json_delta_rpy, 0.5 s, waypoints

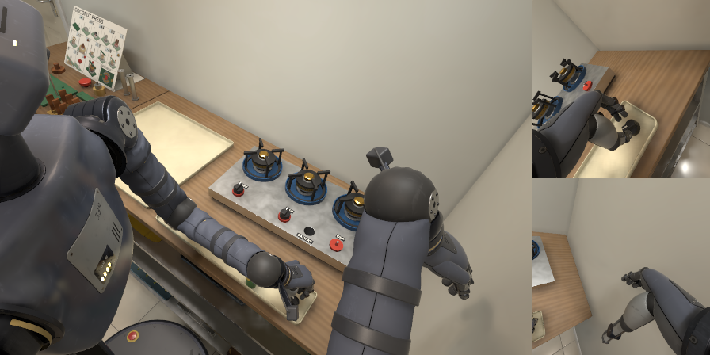R 607 -59 432, 0 0 -100, 100 0 0, 96, tips 15 -12 123, 21 106 124, 4 106 125, -13 107 122, -28 104 102. L 496 74 58, 0 -1 -100, -92 -39 0, 24, tips 15 -27 125, 24 -66 126, 6 -66 125, -10 -40 66, -21 -39 59. Base. Camera 323 -285 871, 10 70 -71, 99 -6 9

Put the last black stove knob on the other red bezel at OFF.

{"right": {"position": {"x": 0.5, "y": 0.4, "z": 0.6}}, "left": {"position": {"x": 0.7, "y": 0.3, "z": -22.8}, "thumb": {"thumb_x": 0.2, "thumb_y": -0.2, "thumb_z": -1.0}, "index": {"index_x": 0.0, "index_y": 0.9, "index_z": 0.0}, "middle": {"middle_x": -0.4, "middle_y": 0.3, "middle_z": -0.1}, "ring": {"ring_x": -0.1, "ring_y": 0.1, "ring_z": 0.1}, "little": {"little_x": 0.3, "little_y": 0.0, "little_z": 0.0}}, "base": {"forward": 0.0, "left": 0.1, "turn_left": 0.0}}
